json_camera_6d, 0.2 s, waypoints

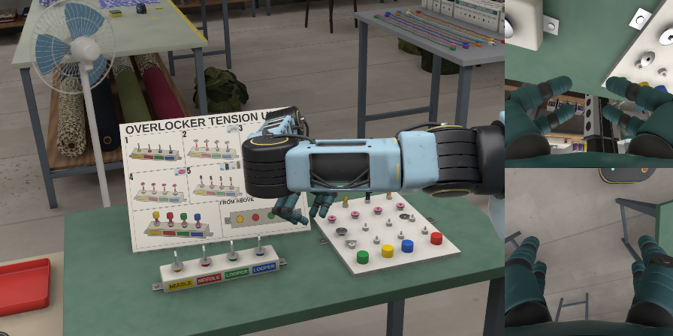R 855 -81 1221, 5 90 42, -100 4 5, 112, tips 19 -66 131, 19 66 131, -19 66 131, -19 -66 131. L 124 120 1323, 26 96 11, 83 -28 49, 32, tips 19 24 110, 19 -24 110, -19 -24 110, -19 23 109. Base. Camera 770, -5 -90 -42
{"right": {"position": [0.855, -0.081, 1.221], "rotation": [-0.027, 0.424, -0.905, -0.998, 0.038, 0.047], "gripper": 0.112, "thumb": [0.019, -0.066, 0.131], "index": [0.019, 0.066, 0.131], "middle": [-0.019, 0.066, 0.131], "ring": [-0.019, -0.066, 0.131]}, "left": {"position": [0.124, 0.120, 1.323], "rotation": [-0.500, 0.034, 0.865, 0.827, -0.276, 0.489], "gripper": 0.032, "thumb": [0.019, 0.024, 0.110], "index": [0.019, -0.024, 0.110], "middle": [-0.019, -0.024, 0.110], "ring": [-0.019, 0.023, 0.109]}, "base": [0.000, 0.000, 0.000]}

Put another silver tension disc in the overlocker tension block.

{"right": {"position": [0.854, -0.081, 1.221], "rotation": [-0.027, 0.424, -0.905, -0.998, 0.037, 0.047], "gripper": 0.112, "thumb": [0.019, -0.066, 0.131], "index": [0.019, 0.066, 0.131], "middle": [-0.019, 0.066, 0.131], "ring": [-0.019, -0.066, 0.131]}, "left": {"position": [0.177, 0.127, 1.340], "rotation": [-0.211, 0.071, 0.975, 0.962, -0.161, 0.220], "gripper": 0.033, "thumb": [0.019, 0.025, 0.110], "index": [0.019, -0.024, 0.109], "middle": [-0.019, -0.025, 0.109], "ring": [-0.019, 0.024, 0.109]}, "base": [0.000, 0.000, 0.000]}
